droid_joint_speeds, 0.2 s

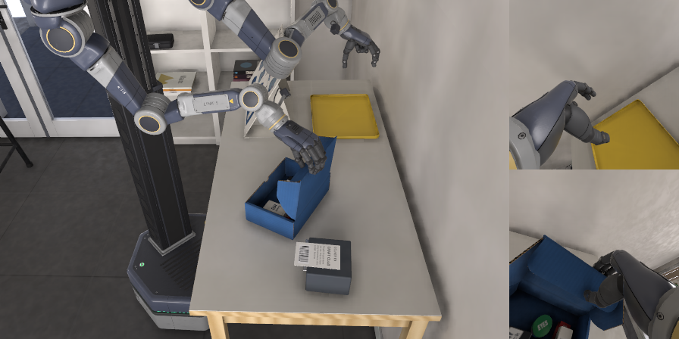R joints -50 36 12 65 -29 -53 27, 563 161 1009, 25 7 -97, 93 28 26, 35, tips 15 22 125, 21 72 126, 4 72 125, -12 73 121, -27 75 109. L joints 20 58 81 90 -21 -77 -63, 334 642 1052, 6 6 -100, -71 -70 -9, 83, tips 15 2 124, 24 -95 125, 6 -95 125, -10 -41 66, -22 -39 59. Torso joints 739. Base. Camera 1172 -515 1768, -60 47 -65, 65 76 -5

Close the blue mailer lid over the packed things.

[-0.27, -0.69, -0.09, 0.70, -0.37, 0.17, 0.48, 0.61, 0.000, 0.000, 0.000, 0.000, 0.000, 0.000, 0.000, 0.000, 0.000, 0.000, 0.000, 0.000, 0.000, 0.000, 0.000, 0.00, 0.00, 0.00, 0.01, 0.01, -0.01, -0.01, 0.14, 0.000, 0.000, 0.000, 0.000, 0.000, 0.000, 0.000, 0.000, 0.000, 0.000, 0.000, 0.000, 0.000, 0.000, 0.000, 0.000, 0.000, 0.000, 0.00]
